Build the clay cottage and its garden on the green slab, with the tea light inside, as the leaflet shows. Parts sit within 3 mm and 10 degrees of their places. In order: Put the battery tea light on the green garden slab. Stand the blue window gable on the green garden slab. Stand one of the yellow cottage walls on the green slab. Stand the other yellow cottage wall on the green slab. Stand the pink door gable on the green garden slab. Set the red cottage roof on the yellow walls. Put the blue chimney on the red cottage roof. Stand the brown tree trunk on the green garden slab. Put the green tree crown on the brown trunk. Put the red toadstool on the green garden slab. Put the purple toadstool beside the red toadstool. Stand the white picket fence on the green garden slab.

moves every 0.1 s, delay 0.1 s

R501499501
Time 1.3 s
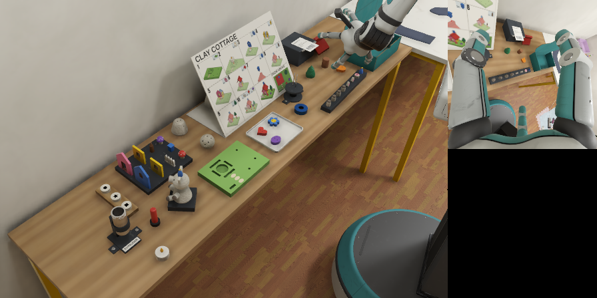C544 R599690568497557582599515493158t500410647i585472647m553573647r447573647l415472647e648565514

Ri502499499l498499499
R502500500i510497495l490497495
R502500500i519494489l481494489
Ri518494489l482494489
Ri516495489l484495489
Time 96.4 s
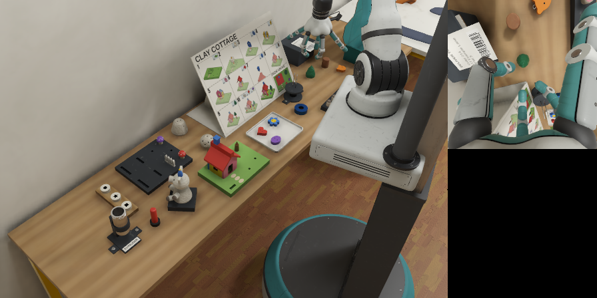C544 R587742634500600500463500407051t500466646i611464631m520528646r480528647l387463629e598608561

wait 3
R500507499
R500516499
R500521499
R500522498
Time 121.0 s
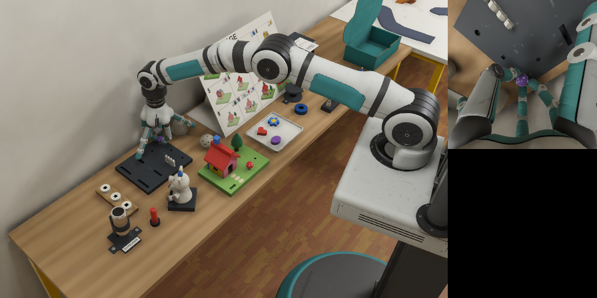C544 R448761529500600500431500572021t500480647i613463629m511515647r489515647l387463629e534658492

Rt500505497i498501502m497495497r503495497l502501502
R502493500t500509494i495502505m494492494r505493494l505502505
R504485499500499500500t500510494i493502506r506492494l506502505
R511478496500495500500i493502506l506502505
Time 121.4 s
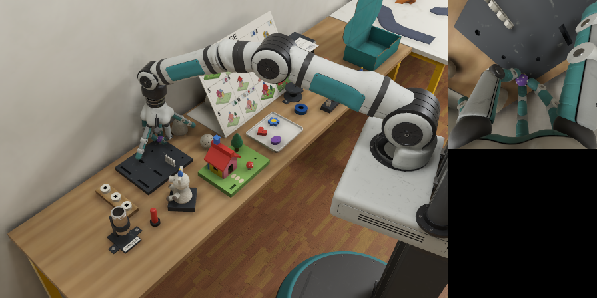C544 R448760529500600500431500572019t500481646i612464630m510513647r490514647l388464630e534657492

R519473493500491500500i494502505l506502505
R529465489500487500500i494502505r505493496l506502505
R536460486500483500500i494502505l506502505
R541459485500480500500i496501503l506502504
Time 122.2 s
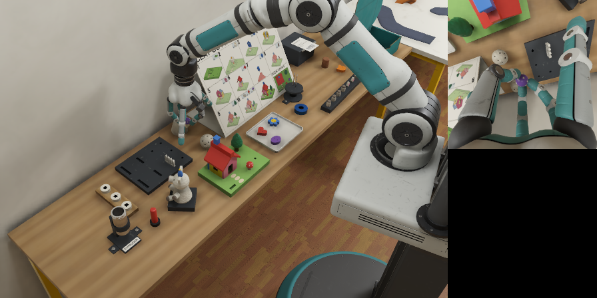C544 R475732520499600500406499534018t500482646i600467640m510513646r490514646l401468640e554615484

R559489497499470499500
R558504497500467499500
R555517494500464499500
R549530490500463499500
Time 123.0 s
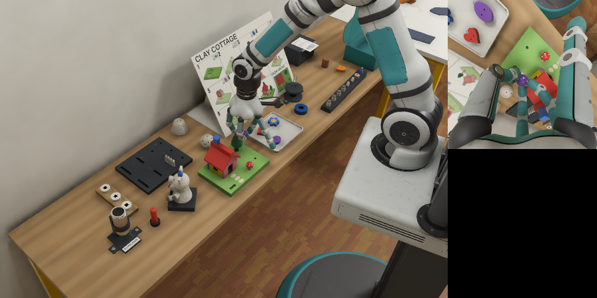C544 R519743514500600499422499438018t500482646i600467640m510513646r490514646l404469642e573601481

R517523493501484500500
R509517497501492500500
R503513499
R501506500
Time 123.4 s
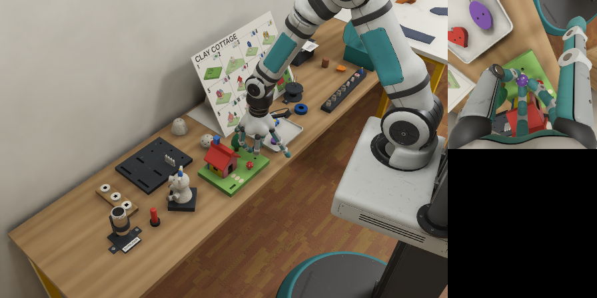C544 R527755511500600500440500420018t500482646i600467640m510513646r490514646l404469642e570604484

R501501500
hold
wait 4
R501502500500500499500
R500503499501500499500
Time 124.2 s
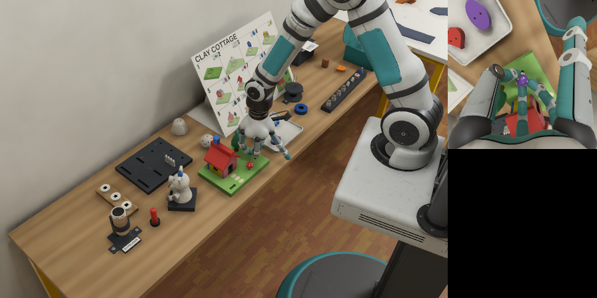C544 R527757511500600500440500420018t500482646i600467640m510513646r490514646l404469642e568605485

R500503499501500499500
R501503499
R501503500
R501503500
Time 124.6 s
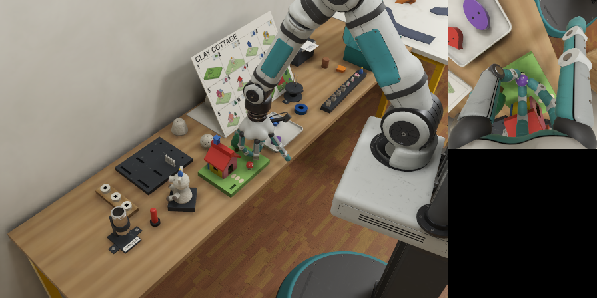C544 R527758511502600501440502420018t500482646i600467640m510513646r490514646l404469642e567606485

R501503500
R501503500
R501503501
R501502501
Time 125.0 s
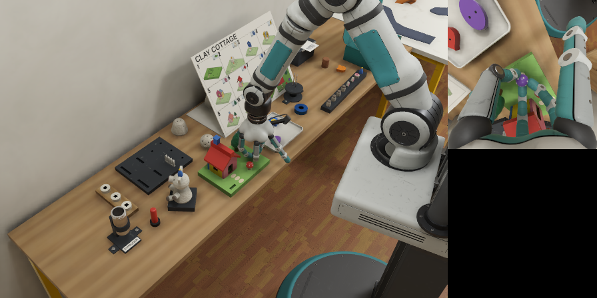C544 R527760511502600501440502420018t500482646i600467640m510513646r490514646l404469642e566607486

R501501500
hold
R501501500
hold
R501501500
hold
Rt500506497m495495496r504495497
Rt500502499m498498499r501498499
R501500500t500499500m500501500r500501500
hold
Rt500499500m501501500r499501500
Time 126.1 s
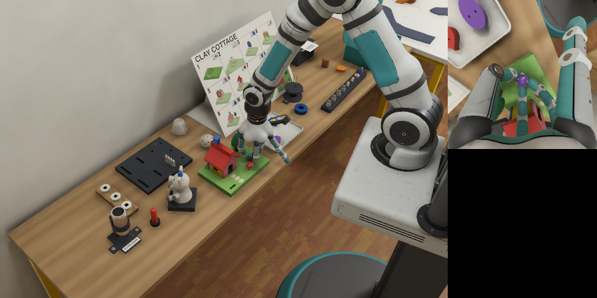C544 R526760511502600501440502420021t500480646i600467640m511514646r490515646l404469642e565607486

hold
Rt500497500m502502500r498502500
Rt500497500m502502500r498502500
Ri502500499m502503500r498503500l498499499
R501498500t500500501i513496489m499499500r501499500l483495487
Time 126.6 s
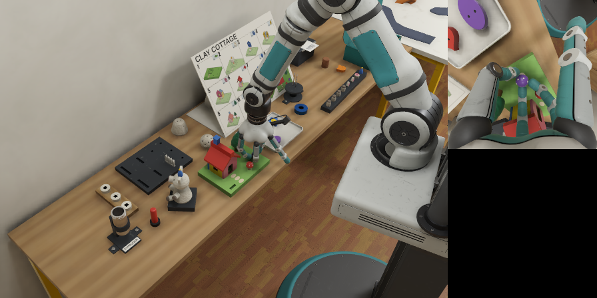C544 R526761511502600501440502420025t500478646i600467640m512516646r488516646l404469642e565607486

R501490500t500503501m498498500r502497500l484495487
R499480500r502497500
R492469501t500501500m499500500r500499500
R484461501t500504498i502499498m497497498r502497498l497499497
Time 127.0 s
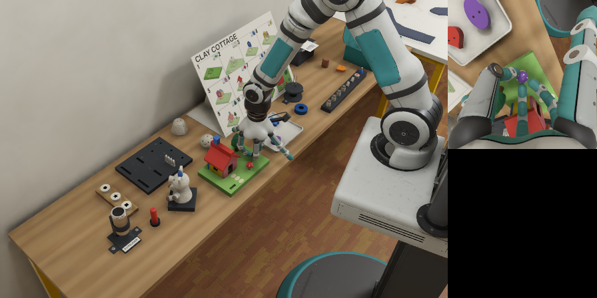C544 R526756511502600501440502420023t500479647i610464632m511515646r489515646l391465633e568605484

R477459501500500499500t500502500i502499498m500499500r500499500l496499496
R473459501t500503499m499498499r501499499l497499497
R470460502499500499500t500505497i499500500m498497498r503497498l499499499
R470461501499501498500t500509495i495502504m495493496r505493496l502501502
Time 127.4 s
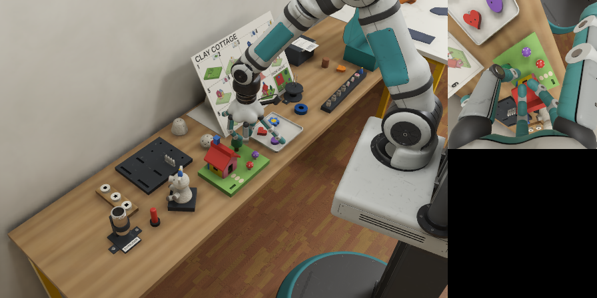C544 R516739511503600501440503420019t500482646i612463630m510514646r490514646l391465633e574600478

R466467499499501497500t500507496i492503506m496494497r504494497l505501504
R461475498499501496500t500505498i494502505m497496498r503496498l506502505
R456491495498502494500t500501500i497501502l506502505
R455506491498503492500t500492505i511497491m504507504r496507504l495498495
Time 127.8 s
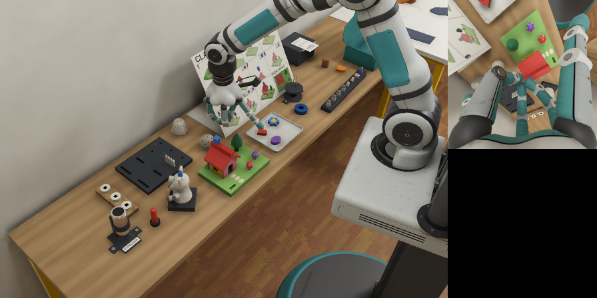C544 R500724511507600500439505421004t500490641i602467639m507508643r493508643l395466636e570601477

R457519489498503491500i511497491m504507504r496507504l491497492
R460526489498503491500
R465529489499503492500i506498494
R471529490499502493500
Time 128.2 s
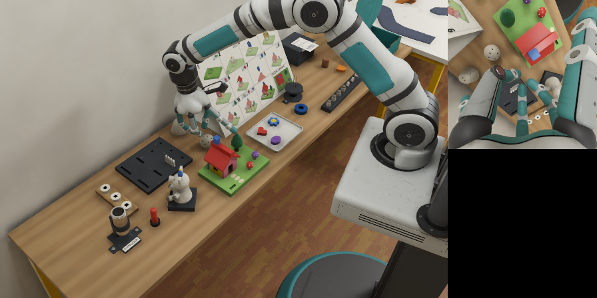C544 R481731506522598497437511423018t500483646i610465632m510514646r490514646l389464631e550617479

R479523493499502495500i502499498
R486516495500502497500
R494507498
R500502500
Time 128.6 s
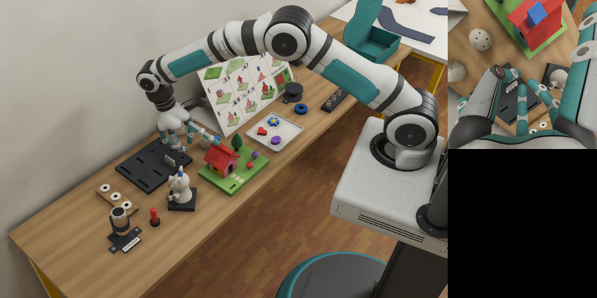C544 R471742502531595495435517426020t500482646i613463629m511514647r489514647l388463630e538634479

hold
hold
B501500500
B507501500
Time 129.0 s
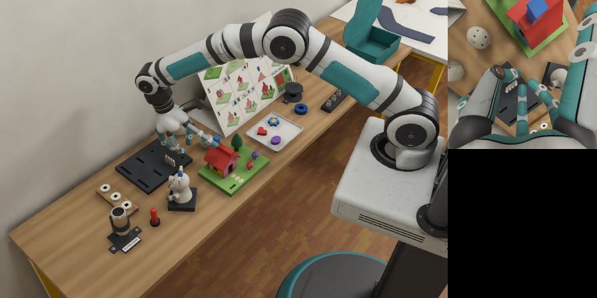C544 R470743502530595495435517426020t500482646i613463629m511514647r489514647l388463630e538635479

B517502500
B527503500
B532503500
B529503500
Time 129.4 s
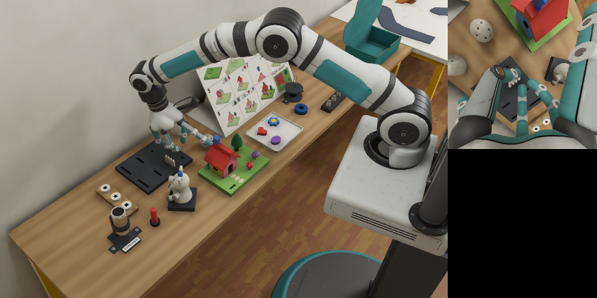C544 R464743504530595495435517426020t500482646i613463629m511514647r489514647l388463630e531635482

R502498500 B519502500
B507501500
hold
hold
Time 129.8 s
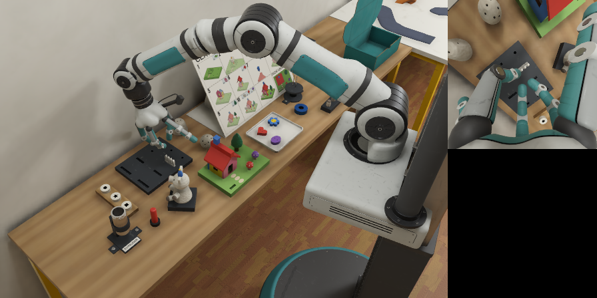C544 R455743507530595495435517426020t500482646i613463629m511514647r489514647l388463630e523634485

hold
hold
hold
hold
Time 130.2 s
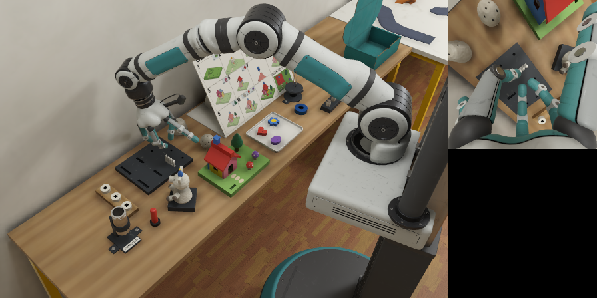C544 R456743507530595495435517426020t500482646i613463629m511514647r489514647l388463630e523635485

hold
R501507501
R500515502
R500516502
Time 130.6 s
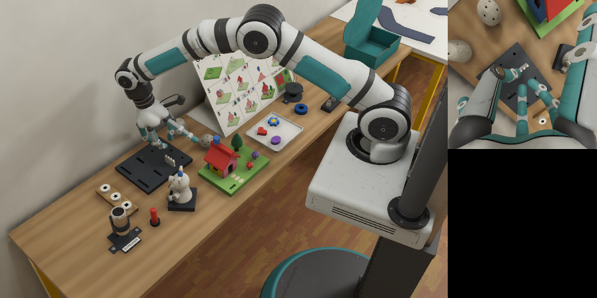C544 R456744507530595495435517426020t500482646i613463629m511514647r489514647l388463630e523635485

R501513501
R502507500
hold
hold
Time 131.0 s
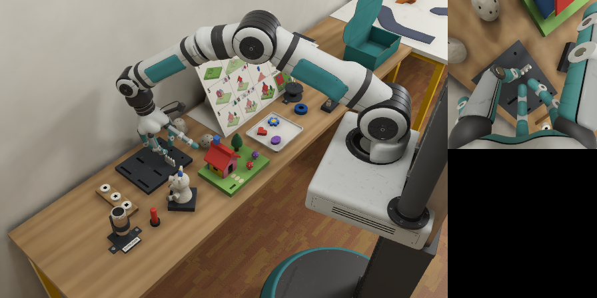C544 R455750508530595495435517426020t500482646i613463629m511514647r489514647l388463630e521639485

hold
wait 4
R501505501
R501512501
R501516501
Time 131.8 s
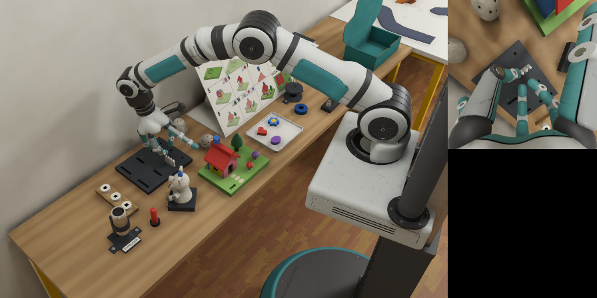C544 R455751508530595495435517426020t500482646i613463629m511514647r489514647l388463630e521639485

R501517501t500501500m499499500r501499500
R501516500t500505500m497496500r503496500
R501512500
R502506500t500505500m497496500r503496500
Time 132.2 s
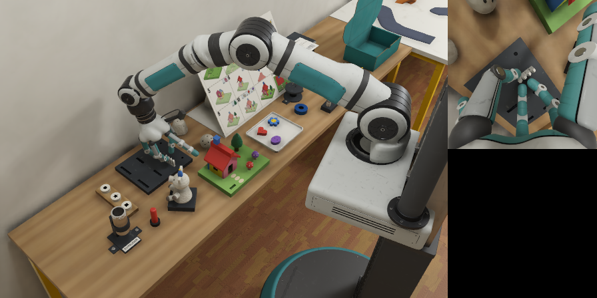C544 R455759508530595495435517426017t500483647i613463629m510514647r490514647l388463630e519644486

Rt500505500m497496500r503496500
Rt500505500m497496500r503496500
R501499501t500505500m496495500r504495500
Rt500501499m499498499r502498499
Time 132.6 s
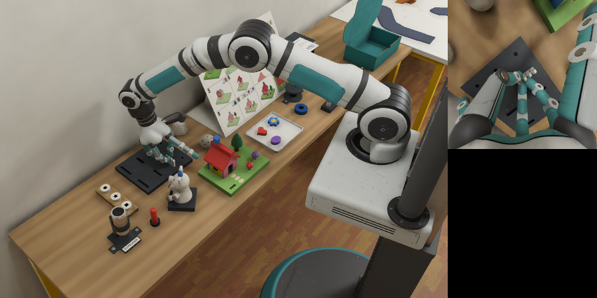C544 R455760508530595495435517426007t500489647i613463629m507510647r493510648l388463630e519645486

Rt500505496i499500501m496496496r504495496l501501501
R502499500t500509494i496501504m494493494r505493494l505502504
R502491500t500512493i494502506m493492493r506491493l506502505
R502480499500499501500i493502506l506502505
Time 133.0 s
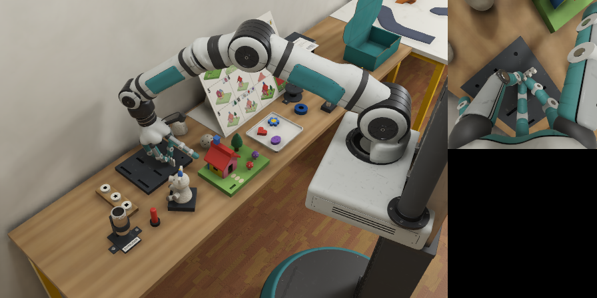C544 R455760508530595495435517426005t500490646i612464630m507508647r494509647l389464631e519645486

R507469496499495502500i493502506l506502505
R514461491499489502500t500510494i494502505l506502505
R521457484499482503500i496502503m494492495r507492494l506502504
R526457480499476504500i497501502l506502504
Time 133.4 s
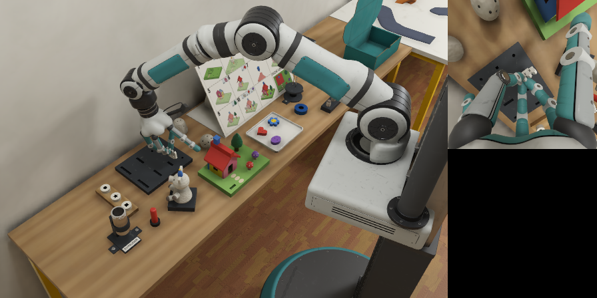C544 R458748506528596497442515420004t500491646i603466638m506508646r493508647l396466637e524633484

R531461478499472504500l507502504
R536465478499471503500i497501502l507502504
R541470479500470502500i497501502l507502504
R545475481501469501500i497501502l506502503
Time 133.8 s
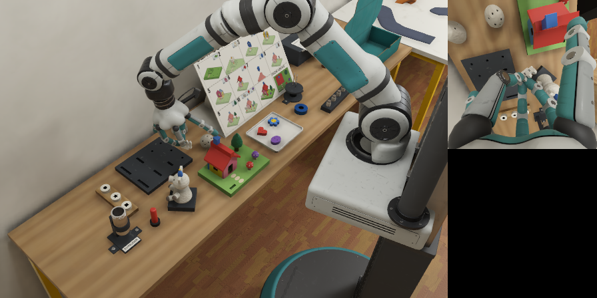C544 R471731497521597506478511403004t500491646i600468640m506508647r494509647l404469642e539611475

R548482482501469500500
R550488483501470499500
R549496483502469499500
R545505482503469498500
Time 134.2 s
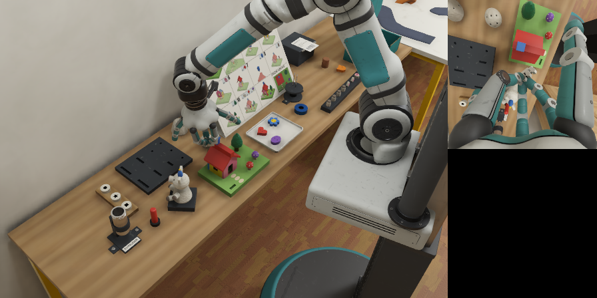C544 R492723489515598516525512404004t500491646i597468642m506508647r494509647l410471644e560596468

R533520482503472497500
R518533484503477498500
R508541487502482498500
R503544490501487498500
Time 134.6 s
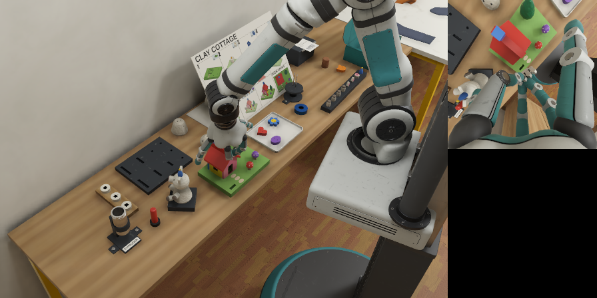C544 R506731482508596526563515424004t500491646i597468642m506508647r494509647l410471645e566593463

R501540494501492499500
R501534497501496500500
R501524499
R502515501
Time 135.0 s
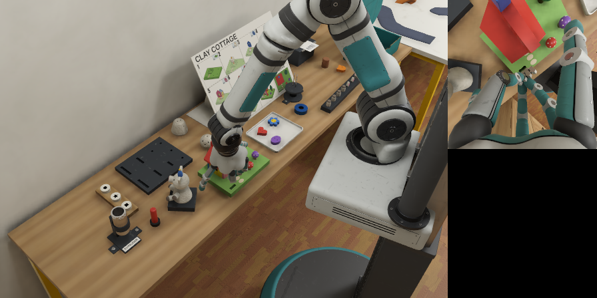C544 R506749478506595529574515434004t500491646i597468642m506508647r494509647l410471645e552600461

R502507501
hold
Rt500509495i499500500m493492494l501500501
hold
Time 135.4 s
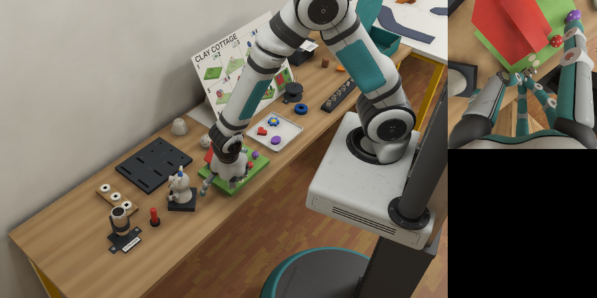C544 R507754478506595529574515434004t500491646i597468642m506508647r494509647l410471645e548603461

Ri498501501
Ri497501502
hold
hold
R501504499500499499500
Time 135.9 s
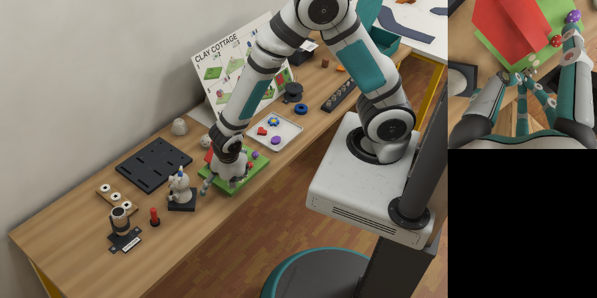C544 R507754478506595529574515434004t500491646i594470644m506508647r494509647l411471645e548603461

R502509498499498499500
R502507498
R502502500
R502501501
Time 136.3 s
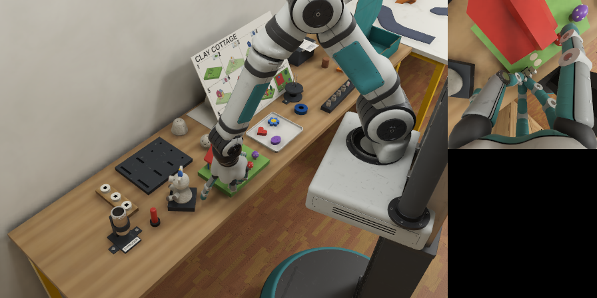C544 R507757478507596529575514435004t500491646i593470644m506508647r494509647l411471645e546604461

R501502501
R501503500
R501503500
R501503501
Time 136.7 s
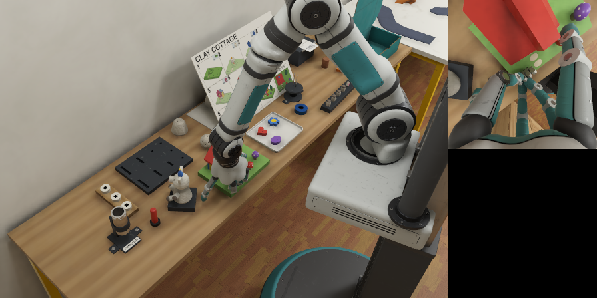C544 R507758478507596529575514435004t500491646i593470644m506508647r494509647l411471645e545605461

R500503501
R501503501
R501502500
R501501500
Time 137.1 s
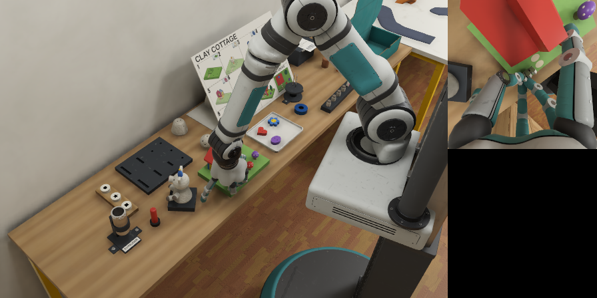C544 R507760478507596529575514435004t500491646i593470644m506508647r494508647l411471645e544606461

hold
hold
Rt500505497m496496497r504496497
R501499501t500501500m499500500r500499500
Rt500499500m500501500r500501500
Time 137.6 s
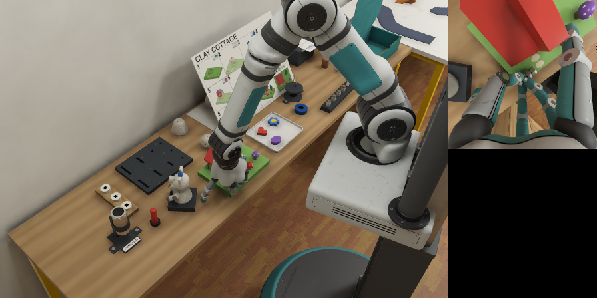C544 R507760478507596529575514435004t500491646i593470644m507508647r494509647l411471645e543606461

Rm500501500r500501500
R502500500t500499499m501501499r500501499
Rr499501499
Rt500497500m501502500r498502500
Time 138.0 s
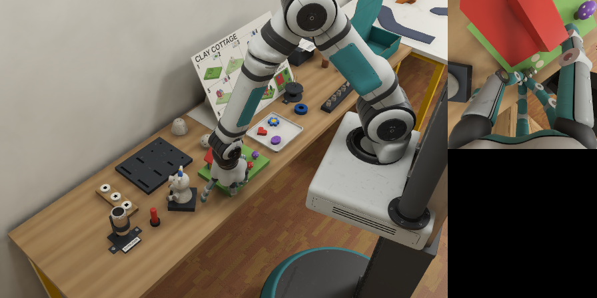C544 R507760478507596529575514435008t500489646i593470644m508510647r493510647l411471645e543606461

Rt500497500
Rt500498500i504499498r499501500l496499498
Rt500499500i510497493l487496492
R501497500i513496490l487496492
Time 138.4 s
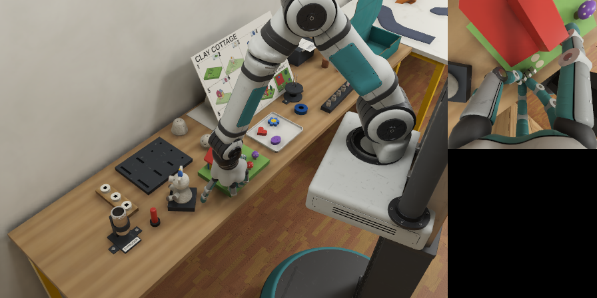C544 R507760478507596529575514435012t500486646i595469643m508511647r491512647l409470645e543606461

R501489500i510497492l487496492
R501480501i511496491l488496491
R501468501l490497492
R501459501499500500500t500498501m501502500r499502500l495498495
